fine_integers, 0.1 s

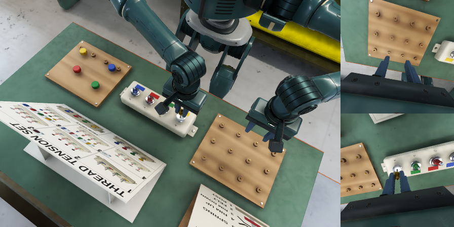R 450 109 100, 0 0 -100, 1 -100 0, 14. L 406 329 129, -1 0 -100, 1 -100 0, 42. Base. Camera 734 225 706, -38 -21 -90, -53 85 3
45036,10886,10025,31407,91,-27,1425,40634,32865,12949,31370,127,-104,4236,0,0,0

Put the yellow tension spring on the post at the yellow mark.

45101,10909,9702,31414,94,-24,775,40631,32871,12947,31365,134,-110,4236,-20,-11,1
